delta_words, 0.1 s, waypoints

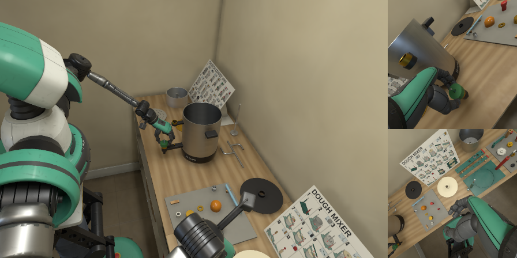R 71 566 312, -19 61 77, 62 68 -39, 30, tips 15 24 125, 24 69 125, 6 69 125, -10 40 66, -22 39 60. L -98 919 990, 0 100 1, -100 0 4, 31, tips 15 -23 124, 24 -70 125, 5 -66 124, -10 -43 56, -22 -42 51. Base. Camera 1034, 4 64 77, 100 -6 0

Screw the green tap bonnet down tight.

R right 0 tipaway 0 close 1t500500500i500500500m500500500r500500499l500500500 L near 3 cw 1 close 14t505501500i499500500m499500500r500500500l501500500 B500500500
